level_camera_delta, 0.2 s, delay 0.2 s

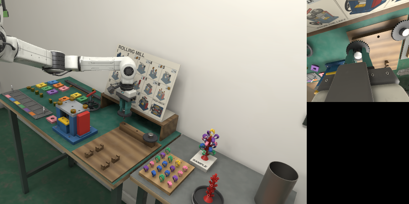R -71 609 1060, 0 100 0, 75 0 -66, 26. Base. Camera 741, 6 46 89, 99 -12 0

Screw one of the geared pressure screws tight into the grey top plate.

R443448482500440500474 B500500500
